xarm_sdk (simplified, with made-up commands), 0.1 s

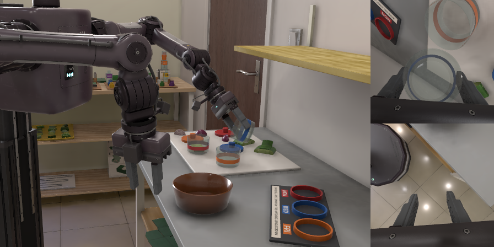R 439 -272 135, 3 18 -98, 99 -17 -1, 46. L 563 288 122, 66 -17 -74, -41 74 -53, 78. Base. Camera 732 -1066 490, -25 94 -25, 96 26 2
right.set_servo_cartesian([439.0, -272.3, 134.6, -179.7, -10.7, 80.2])
right.set_gripper_position(356)
left.set_servo_cartesian([563.4, 288.1, 122.0, -144.0, 24.7, -134.4])
left.set_gripper_position(602)
base.move(0.0, 0.0, 0.0)

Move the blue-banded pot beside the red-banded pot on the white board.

right.set_servo_cartesian([439.0, -272.5, 134.3, -179.7, -10.7, 80.2])
left.set_servo_cartesian([540.7, 286.4, 127.5, -158.6, 36.1, -155.9])
left.set_gripper_position(588)
base.move(0.0, 0.1, 0.0)
